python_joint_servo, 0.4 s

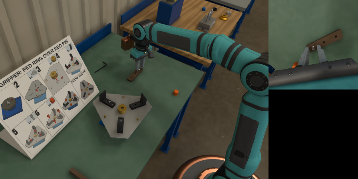R joints -8 8 98 0 73 0, 726 95 33, 0 0 -100, -14 99 0, 26. Base. Camera 4 715 832, 54 -45 -72, -57 -82 8
arm.servo_j([-0.142, 0.145, 1.712, -0.002, 1.282, -0.001])
arm.gripper.move(0.026)
base.move(0.000, 0.000, 0.000)

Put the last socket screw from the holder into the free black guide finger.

arm.servo_j([-0.142, 0.146, 1.716, -0.002, 1.279, -0.001])
arm.gripper.move(0.000)
